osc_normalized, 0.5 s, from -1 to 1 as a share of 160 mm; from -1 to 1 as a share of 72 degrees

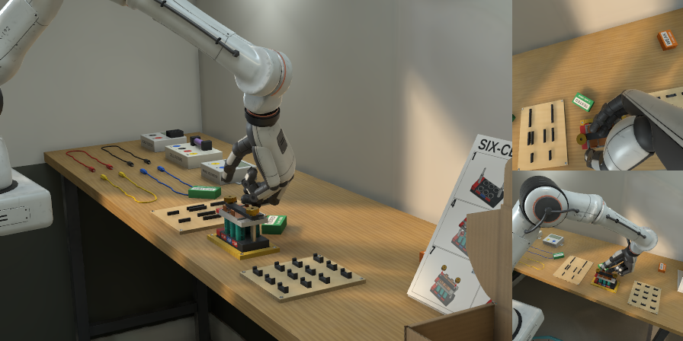R 516 -286 130, -27 74 -62, 64 -35 -69, 34, tips 21 40 176, 34 93 178, 10 97 179, -14 57 94, -30 56 85. Camera -331 -1728 567, 51 83 -24, 85 -53 -3

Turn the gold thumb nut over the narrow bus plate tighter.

[0.007, 0.067, -0.017, -0.076, -0.201, 0.194, 0.52, 0.000, 0.000, 0.000, 0.000, 0.000, 0.000, -0.006, -0.008, -0.003, 0.000, 0.000, 0.000, 0.000, 0.000, 0.000]
